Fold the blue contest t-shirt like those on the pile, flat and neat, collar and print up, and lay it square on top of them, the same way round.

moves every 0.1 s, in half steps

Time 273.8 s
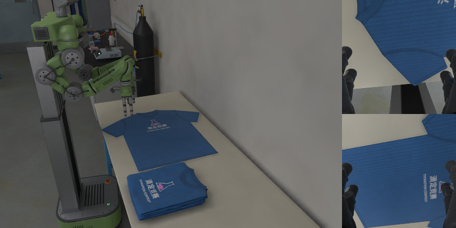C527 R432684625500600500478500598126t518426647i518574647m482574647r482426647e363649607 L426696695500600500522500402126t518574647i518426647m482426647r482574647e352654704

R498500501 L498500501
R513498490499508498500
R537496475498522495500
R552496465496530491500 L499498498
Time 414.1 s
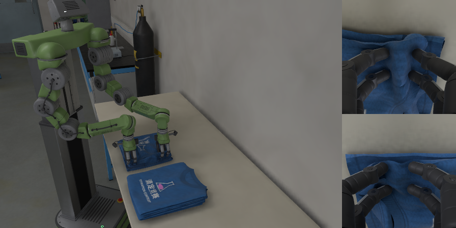C527 R440741573500600503465497594030t518477646i518523646m482522645r482480644e363686567 L486741590500600502534502406033t518526646i518477645m482477646r482524646e426668635

R496504502t500496502i500503501m500507502 Lt500501500i500497501m500498501r500502501
R496506502i500502501m500506502r500491503 L496508506t500494498i500508498m500508498r500491498
R497506503t500501500i500498501m500500501r500497502 L496508506t500487496i500518495m500518495r500480494
R497506503t500506498i500492498m500493498r500506499 L495506509t500479493i500528489m500528489r500470488
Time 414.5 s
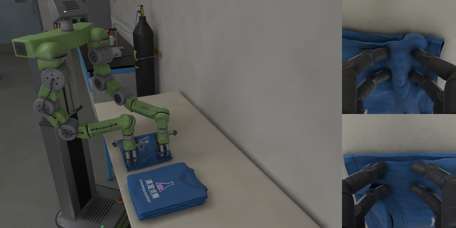C527 R440741574500600502465498594034t518475647i518524647m482524646r482478646e363686567 L486741590499600502534502406025t518522645i518481644m482481645r482519645e425668635

R495506504t500515495i500480493m500481493r500519494 Lt500474488i500535482m500535481r500465481
R495506504t500524491i500469486m500469486r500531486 L498504505t500479491i500529485m500528485r500472486
R495504504t500526488i500467482m500466482r500534481 L496504506t500483494i500523490m500523489r500477490
R496502506t500518492i500478489m500475488r500525487 L494504507t500485495i500520492m500521491r500479491
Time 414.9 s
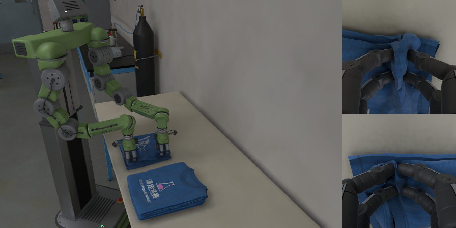C527 R439741574500600503465497594000t518490642i518506640m482509641r482492641e363686567 L486741591499600502534502406009t518515644i518489642m482489643r482512643e425668636

Rt500513495i500483493m500480492r500520491 Lt500481492i500526487m500526486r500473486
R497502503t500512496i500484494m500482493r500518492 L494506507i500525487m500526487r500473487
R496502506t500514495i500483492m500480491r500521490 L495506509t500478489i500529483m500530483r500469483
Rt500513494m500481491r500520490 L495506509t500477489i500530483m500531482r500468482
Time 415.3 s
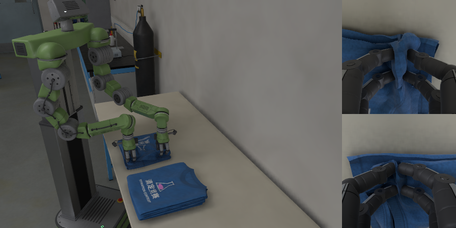C527 R439741575500600503465498594001t518490644i518507642m482509643r482492643e363686567 L485741592499600502534502406009t518515644i518490643m482490644r482512644e424668637

R495502504t500516492i500480489m500478489r500523488 L495508509t500475487i500533480m500534479r500465479
R496502506r500523488 Li500534479m500534478r500464478
Rt500515493i500481490m500479490r500522489 L495506509t500474486i500534478m500535477r500464477
Ri500482491m500480490
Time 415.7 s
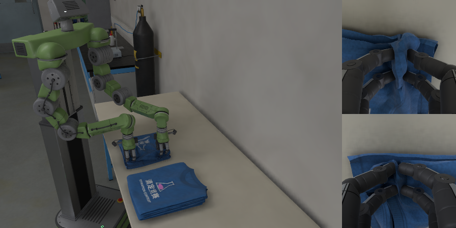C527 R438741576500600502465498594000t518490644i518507643m482508643r482492644e362686567 L485741593499600502534502406008t518514644i518490643m482490644r482512644e424669637

Rt500514494r500521490
Rr500522489
Rt500523487i500470481m500468480r500533479 L497508503
R498504501t500525485i500467478m500466477r500535476
hold
Rr500535476
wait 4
Ri500468479m500466478r500535477
Rt500517491i500477487m500475487r500525486
Rt500503499i500496499m500494498r500506498
Rt500493502i500508504m500507503r500492503
R499504498t500492502i500511504m500509503r500490503
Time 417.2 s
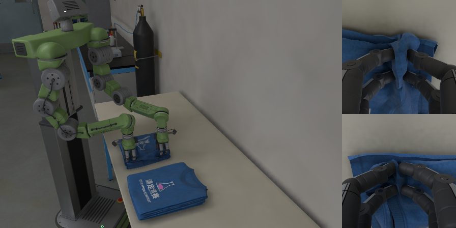C527 R438741576500600503465497594003t518490645i518508644m482509644r482491644e362686567 L485741593499600502534502406008t518514644i518490643m482490644r482512644e424669637

R500504496t500489502i500514503m500512503r500488503
R500504496r500488503
R500504496t500490501i500511501m500512502r500486502
R500506496t500492501i500509501m500511502r500486502
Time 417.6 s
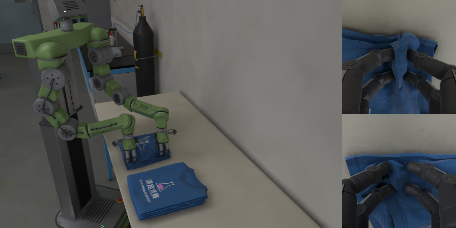C527 R439741575500600503465497594024t518481646i518521647m482518646r482484646e363686567 L485741593499600502534502406008t518514644i518490643m482490644r482512644e424669637

R499506494t500491501i500509500m500512501r500484502
R499506494t500491501i500508500m500513501r500484502
R500506496t500492501r500485502
R500506496t500492501i500505500m500511501r500484502
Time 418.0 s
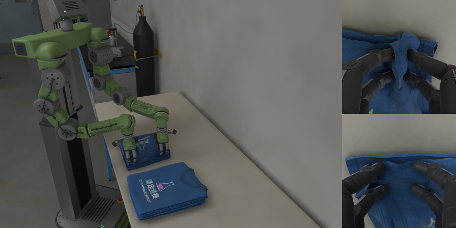C527 R439741575500600503465497594038t518474646i518529647m482525646r482477646e363686567 L485741593499600502534502406008t518514644i518490643m482490644r482512644e424669637

R499506494m500510501
R499506494t500493500i500504499m500510500r500485501
R499508494r500486501
R501508493t500496500m500505500r500490501
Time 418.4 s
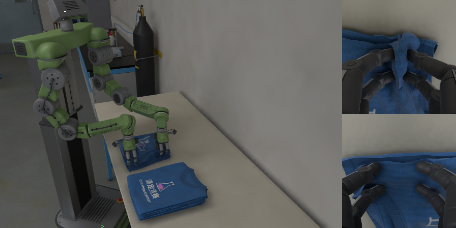C527 R440741574500600503465497594048t518468647i518532646m482533646r482470646e363686567 L485741593499600502534502406008t518514644i518490643m482490644r482512644e424669637

R499506494t500502500i500498500m500498500r500499501
R499506494t500504500i500494500m500494500r500505500
R499506494t500508498i500488498m500488498r500510498
R499506494t500508498i500487498m500488498r500511498
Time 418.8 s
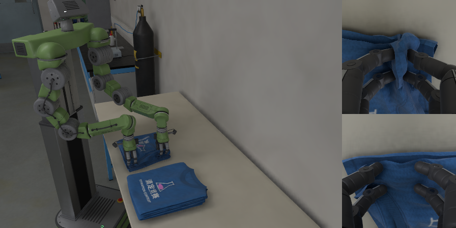C527 R440741572500600502465498594040t518472646i518528646m482529646r482475645e364686567 L485741593499600502535502406008t518514644i518490643m482490644r482512644e424669637

R499506494t500503499i500495499m500494499r500504500
Rt500496501i500505501m500503501r500494502
R498504496t500488502i500515502m500512502r500485503
R499504494t500494502i500508502m500506502r500489503
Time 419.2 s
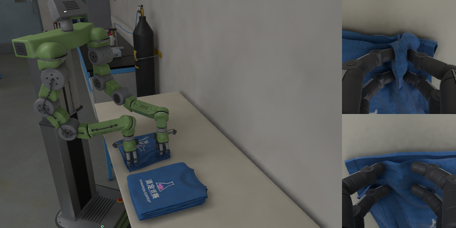C527 R440741572500600503465497594039t518472645i518527645m482527646r482477645e364686567 L485741593499600502535502406008t518514644i518490643m482490644r482512644e424669637

R499504494t500490501i500510501m500511501r500484502
Rt500489501i500510501m500512501r500481502
R498506496t500487500i500511500m500513500r500480501
Rt500490500i500509500m500512500r500480501
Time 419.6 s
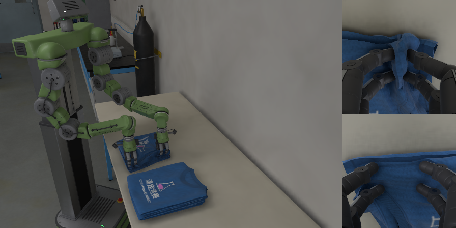C527 R440741571500600503465497594059t518463646i518538647m482535646r482468645e364686567 L485741593499600502535502406008t518514644i518490643m482490644r482512644e424669637

Rm500511500r500482501
R499506498t500495501r500482501
Rm500510500
Rm500505501r500491502
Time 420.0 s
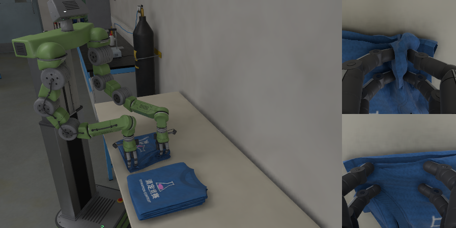C527 R441741571500600502465498594068t518458647i518542646m482537646r482463646e364686567 L485741593499600502534502406008t518514644i518490643m482490644r482512644e424669637

Rt500506499i500491499m500492499r500507500
Rt500516498i500479497m500477497r500522497
Rt500525495i500467492m500466491r500534491
Rt500522495i500472492m500471491r500530491
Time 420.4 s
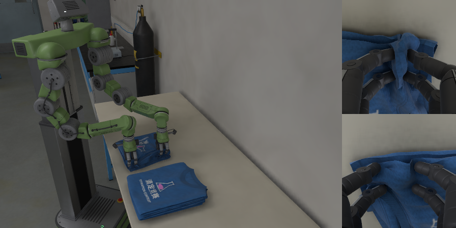C527 R441741571500600502465498594036t518472645i518524644m482522644r482479643e364686567 L485741593499600502535502406008t518514644i518490643m482490644r482512644e424669637

Rt500512498i500486498m500484497r500516497
Rt500504501i500499502m500496502r500504502
Rt500499503i500504504m500499503r500501503
Ri500504503r500500502
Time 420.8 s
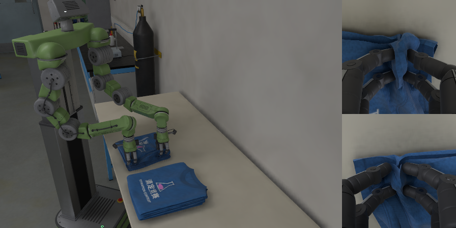C527 R441741571500600503465497594015t518483644i518514643m482512644r482489643e364686567 L485741593499600502535502406008t518514644i518490643m482490644r482512644e424669637

Ri500503502m500500501
Rt500499501i500503501m500500501r500499501
Ri500503501m500501501r500499502
R500500500t500498501i500503501m500502501r500498502
R500494500498500501500i500503501m500502501
R501492502497500499500i500502501m500501501
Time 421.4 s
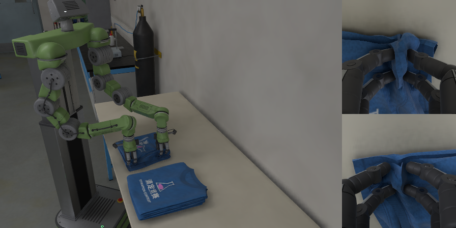C527 R441740570499600502465498594021t518481646i518518645m482514645r482488645e364685567 L485741593499600502535502406008t518514644i518490643m482490644r482512644e424669637

R503492503497500499500r500498501
R505496502497500499500i500501501m500500501
R503504501497500499500
R500512500
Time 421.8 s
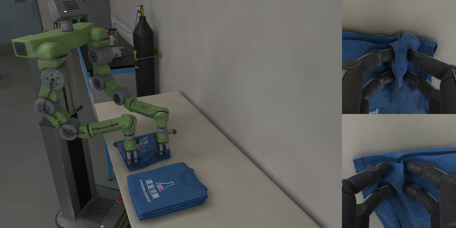C527 R441740571500600500465500594023t518481646i518520646m482515646r482486646e365685567 L485741593499600502535502406008t518514644i518490643m482490644r482512644e424669637

R500512500
R500512500
hold
hold
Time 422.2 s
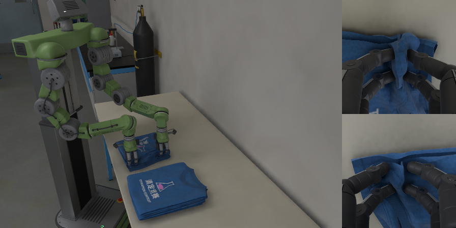C527 R442741571501600500465500594023t518481646i518520646m482515646r482486645e365686567 L485741593500600502534502406008t518514644i518490643m482490644r482512644e424669637

R499510503t500499501
R497510503i500501500m500502501r500498501
R495508504t500495501i500505500m500508501r500491501
R496508506t500498500i500503500m500507501r500493501
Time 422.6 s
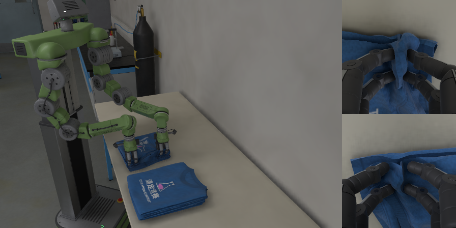C527 R441741571501600500465500594026t518479646i518521646m482516645r482484645e364686567 L485741593499600502535502406008t518514644i518490643m482490644r482512644e424669637

R496510506t500492500i500508501m500513501r500487501
R496508506t500496501i500504501m500510502r500490502
R496508506t500491501i500510501m500517502r500484502
R495508504t500494501i500508501m500514502
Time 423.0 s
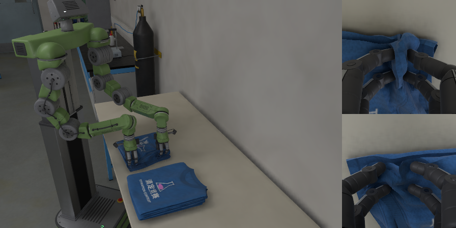C527 R441741572501600500465500594036t518473647i518525646m482523645r482477645e364686567 L485741593499600502535502406008t518514644i518490643m482490644r482512644e424669637

R495508504t500494500i500509501m500515502r500485502
R495508504t500498500i500505501m500510502r500489502
R495508504t500503499i500496499m500498500r500501500
R494510505t500512497i500484496m500485497r500515497
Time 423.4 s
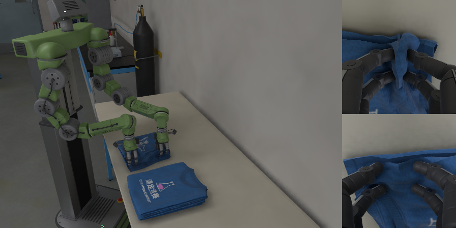C527 R441741573501600500465500594038t518472646i518526646m482526646r482473645e364686567 L485741593499600502535502406008t518514644i518490643m482490644r482512644e424669637

R494510507t500522493i500470489m500471490r500530490
Rt500529488i500461480m500461480r500540481
R497506503t500520492i500473487m500472486r500529487
R496504502t500510498i500488497m500484495r500516495
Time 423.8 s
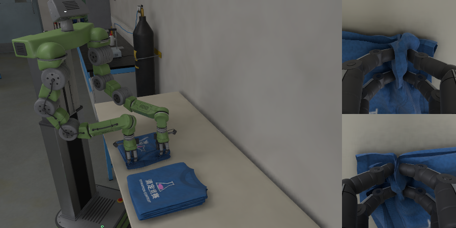C527 R441741574501600500465500594002t518488642i518507640m482510641r482490641e364686567 L485741593499600502535502406008t518514644i518490643m482490644r482512644e424669637

Rt500504500i500495500m500491499r500508499
Rt500502501i500499501m500495500r500505500
Rt500501500i500500501m500497500r500503500
Rt500502500r500504500
Rt500501500i500499501m500497500r500503500
Rt500500501i500501502m500499501r500501501
Rt500499501i500502502m500500501r500500501
Rt500499501i500503501m500500501r500500501
Rm500500501r500500501
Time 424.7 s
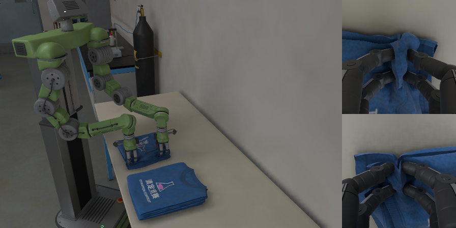C527 R441741574501600500465500594009t518487645i518512645m482512645r482488645e364686567 L485741593499600502535502406008t518514644i518490643m482490644r482512644e424669637

Rt500499501i500502501m500501501r500499501
Rt500504499i500494498m500494498r500506498
Rt500514494i500480491m500480491r500520491
Rt500524488i500467480m500466480r500533481
Rt500526485i500465476m500463475r500537476
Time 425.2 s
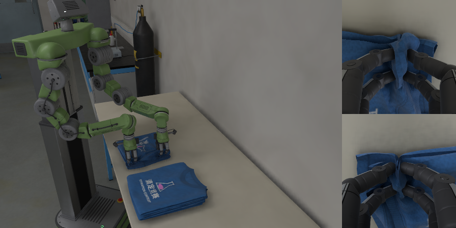C527 R441741574501600500465500594002t519490644i518508644m482509644r482491644e364686567 L485741593499600502535502406008t518514644i518490643m482490644r482512644e424669637

R495502504m500464476 L497504503
R492492510t500525485i500465476 L498496501497500499500
R489480514 L500484500495500498500
R491466513497500499500 L497470503i500534478
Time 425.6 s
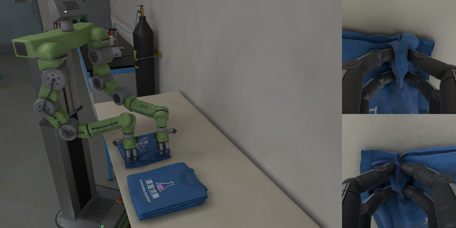C527 R440739575501600500465500594001t519491644i518508644m482508644r482491644e363685567 L485739593500600500535500406007t518514644i518490643m482490644r482512644e423669638

R492456512496500500500 L495456509495500498500
R493448510493500499500 L496446511492500497500
R493444510492500497500 L496442511492500497500r500463477
R494442511489500496500 L496440511489500496500
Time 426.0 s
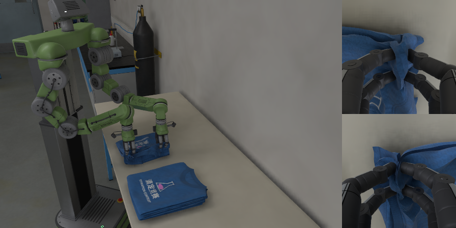C527 R439728577502600495465505594001t519490645i518508644m482508644r482491644e363682567 L484728594502600495534494406007t518514644i518491643m482491644r482512644e420667641

R496440511488500497500 L496438511488500497500
R496438511487500495500 L496438511488500497500r500463476
R495446509489500496500 L495446509489500496500
R495472504 L495470504
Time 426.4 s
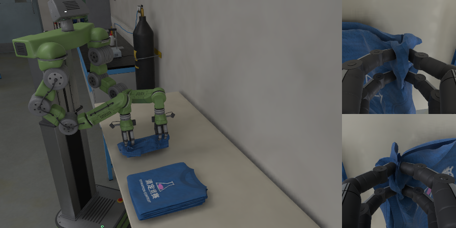C527 R438715579506599486466515593001t519490645i518508644m482508644r482491644e364677568 L484715596505599486534485407007t518514645i518491643m482491644r482512645e416665646

R498494501498500501500
R500500500r500536476 L500500500
hold
hold
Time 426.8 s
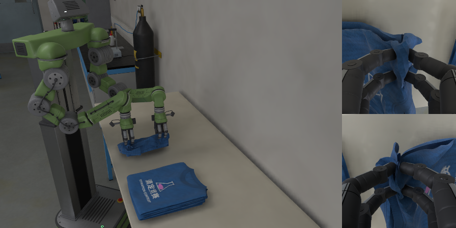C527 R438714579506599486466515593001t519490645i518508644m482508644r482491644e364676568 L484715596505599485534485407007t518514645i518491643m482491644r482512645e416665646

hold
hold
hold
hold
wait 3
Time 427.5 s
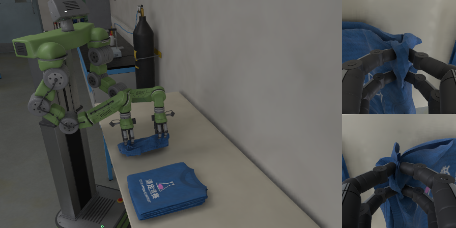C527 R438715579506599486466515593001t519490645i518508644m482508644r482491644e364676568 L484715596505599485534485407007t518514645i518491643m482491644r482512645e416665646

hold
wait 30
R498478501495498498500 L498478505495496498500
R498458501491494495500 L496458511491494495500
R497450503489494496500 L493450514489494496500t500473485i500533479
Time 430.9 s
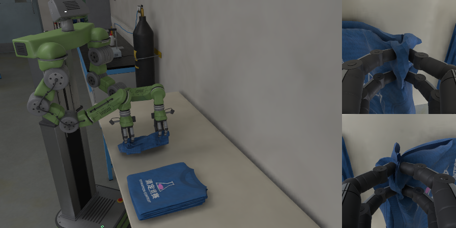C527 R438710579508598483464519591001t519490645i518508644m482508644r482491644e364674568 L484710597507598482536481409007t518514645i518491643m482491644r482512645e414664647

R497450503489494496500e500462500 L493450514489494496500e494498507
R499450503489492494500e500478500 L495450513489492496500e488500512
R500452500489492494500e503498503 L494452511489492496500e488502512
R500454500489494496500 L494452511489492496500e492506510
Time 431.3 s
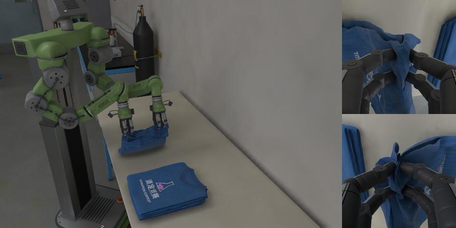C527 R438699579513596475460528587001t519490645i518508644m482508644r482491644e365670569 L483700600512596475540472413007t518514645i518492642m482491643r482512645e411664650

R501454502490496498500 L496454511489494496500r500462475
R498472501493496499500 L497472508t501473485
hold
R498498501
